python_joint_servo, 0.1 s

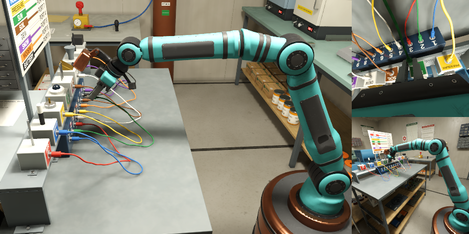R joints 6 23 73 1 44 -2, 1025 -97 981, 64 -5 -77, 7 100 0, 13. Base. Camera 842 980 1521, -10 -86 -51, -99 9 4
arm.servo_j([0.104, 0.399, 1.275, 0.024, 0.771, -0.042])
arm.gripper.move(0.013)
base.move(0.000, 0.000, 0.000)

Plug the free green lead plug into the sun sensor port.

arm.servo_j([0.112, 0.473, 1.168, 0.121, 0.804, -0.186])
arm.gripper.move(0.000)
